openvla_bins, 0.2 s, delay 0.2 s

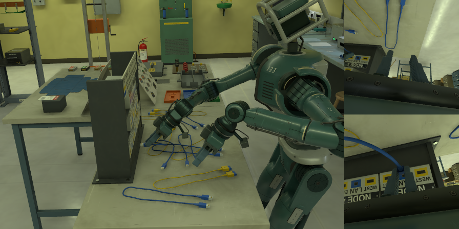R -96 115 1470, -68 67 28, 0 38 -92, 13. L 84 143 1149, -53 73 44, -26 36 -90, 37. Base. Camera 1615, -3 -93 -37

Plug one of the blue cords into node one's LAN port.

125 129 128 128 128 128 1 128 128 128 128 128 128 87 128 128 128
